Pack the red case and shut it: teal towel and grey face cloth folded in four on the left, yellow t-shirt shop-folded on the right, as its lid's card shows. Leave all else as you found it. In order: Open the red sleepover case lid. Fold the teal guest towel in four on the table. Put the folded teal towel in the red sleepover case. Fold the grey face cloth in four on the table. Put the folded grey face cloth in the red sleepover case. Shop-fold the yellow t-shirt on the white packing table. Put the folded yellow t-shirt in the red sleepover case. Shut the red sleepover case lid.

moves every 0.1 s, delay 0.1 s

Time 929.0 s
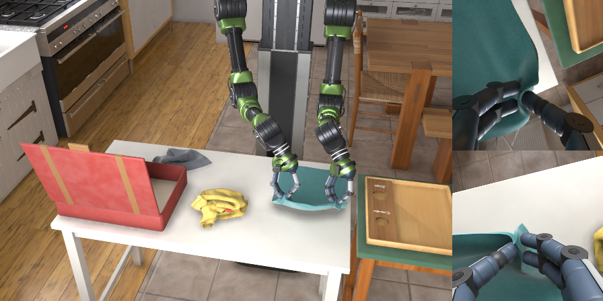C534 R546770581493594467406504533001t500482644i512500645m488500644e515728690 L594770572493594466573482434001t500501643i512484646m488483645e602740686

hold
hold
hold
hold
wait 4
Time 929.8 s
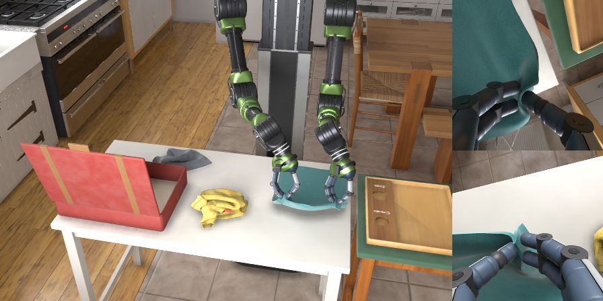C534 R546770581493594467406504533001t500482644i512500645m488500644e515728690 L594770572493594467572482434001t500501643i512484646m488483645e602740685

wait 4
R501500505 L501499505
R502500509500499500500 L502499509500499500500
R504500516500497501500 L504500515500498501500
R506500522499495502500 L505500521499497501500
R508500528499494502500 L506500528499496502500
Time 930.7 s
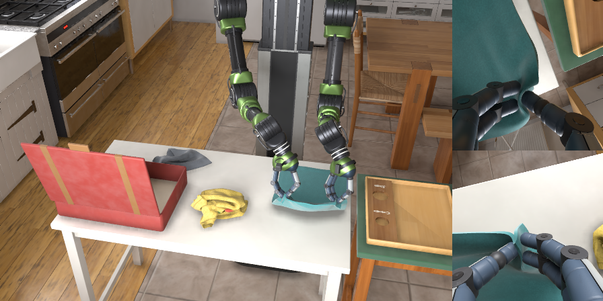C534 R547771584493594467405504532001t500482644i512500645m488500644e515730692 L595771574493594467573482434001t500501643i512484646m488483645e603740687

R510501534498494502500 L508500534498496502500
R511500538498495502500 L508500538498497502500
R510500541497497502500 L509499540497498502500
R509498542496498502500 L509498541496499501500
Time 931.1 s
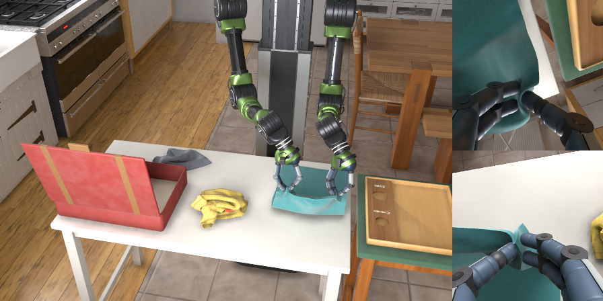C534 R550771593493593464404502526001t500482644i512500645m488500644e515735699 L597771584492593464576483437001t500501643i512484646m488483645e604744695

R509497543495499501500 L509497541495499501500
R509496542494500501500 L508496542495499501500
R509495542494500501500 L508495542494500501500
R509496542493500502500 L508496542493500501500
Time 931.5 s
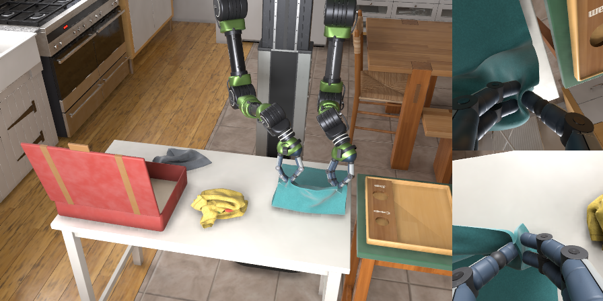C534 R553770607491591459403502525001t500482644i512500645m488500644e514742714 L600770598491591459577480439001t500501643i512484646m488483645e608748712

R509497542493500502500 L509497542493500502500
R508500543493500502500 L509500542492500502500
R508503542492500502500 L509503543492500502500
R508507542492500502500 L508506542491500502500
